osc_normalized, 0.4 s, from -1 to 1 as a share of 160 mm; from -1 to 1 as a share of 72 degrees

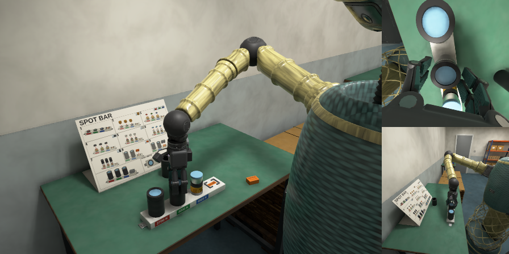R 575 -52 906, 0 2 -100, 68 -73 -1, 70. Base. Camera 111 634 1496, 47 -78 -41, -86 -51 0

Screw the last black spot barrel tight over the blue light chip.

[0.026, -0.019, 0.183, -0.006, 0.003, 0.165, -0.39, 0.000, 0.000, 0.000]
